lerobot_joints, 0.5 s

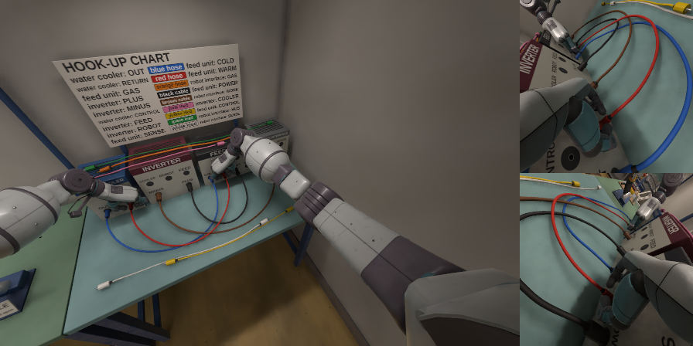R joints 62 8 -40 52 66 -73 -90, 839 20 52, 30 0 -95, -24 97 -7, 11, tips 28 36 133, 26 80 135, 9 54 83. L joints 60 57 -62 77 91 -53 -74, 732 435 52, 24 22 -94, -24 96 16, 12, tips 26 -35 133, 26 -80 135, 9 -55 83. Torso joints 552. Base. Camera 132 -17 736, 70 -15 -70, -21 -98 0
{"right_j1.pos": 62.3, "right_j2.pos": 7.8, "right_j3.pos": -40.3, "right_j4.pos": 51.6, "right_j5.pos": 65.8, "right_j6.pos": -72.8, "right_j7.pos": -89.9, "right_grip.pos": 9, "right_thumb_x.pos": 27.7, "right_thumb_y.pos": 36.0, "right_thumb_z.pos": 133.1, "right_index_x.pos": 26.3, "right_index_y.pos": 79.7, "right_index_z.pos": 135.0, "right_middle_x.pos": 8.8, "right_middle_y.pos": 54.4, "right_middle_z.pos": 83.1, "left_j1.pos": 59.7, "left_j2.pos": 56.6, "left_j3.pos": -61.6, "left_j4.pos": 77.2, "left_j5.pos": 91.1, "left_j6.pos": -52.7, "left_j7.pos": -74.3, "left_grip.pos": 10, "left_thumb_x.pos": 26.4, "left_thumb_y.pos": -35.0, "left_thumb_z.pos": 133.4, "left_index_x.pos": 25.9, "left_index_y.pos": -80.1, "left_index_z.pos": 135.4, "left_middle_x.pos": 8.7, "left_middle_y.pos": -54.7, "left_middle_z.pos": 82.6, "t1.pos": 551.8, "forward.pos": 0.0, "left.pos": 0.0, "turn_left.pos": 0.0}

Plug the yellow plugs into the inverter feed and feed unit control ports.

{"right_j1.pos": 55.8, "right_j2.pos": 14.9, "right_j3.pos": -38.6, "right_j4.pos": 70.9, "right_j5.pos": 60.9, "right_j6.pos": -72.3, "right_j7.pos": -72.0, "right_grip.pos": 9, "right_thumb_x.pos": 24.4, "right_thumb_y.pos": 36.2, "right_thumb_z.pos": 133.1, "right_index_x.pos": 26.1, "right_index_y.pos": 80.1, "right_index_z.pos": 135.1, "right_middle_x.pos": 8.8, "right_middle_y.pos": 54.2, "right_middle_z.pos": 92.3, "left_j1.pos": 57.1, "left_j2.pos": 63.4, "left_j3.pos": -61.6, "left_j4.pos": 91.0, "left_j5.pos": 81.8, "left_j6.pos": -46.7, "left_j7.pos": -52.8, "left_grip.pos": 8, "left_thumb_x.pos": 24.1, "left_thumb_y.pos": -37.9, "left_thumb_z.pos": 132.9, "left_index_x.pos": 25.9, "left_index_y.pos": -78.0, "left_index_z.pos": 134.4, "left_middle_x.pos": 8.7, "left_middle_y.pos": -54.7, "left_middle_z.pos": 91.8, "t1.pos": 552.0, "forward.pos": 0.0, "left.pos": 0.0, "turn_left.pos": 0.0}
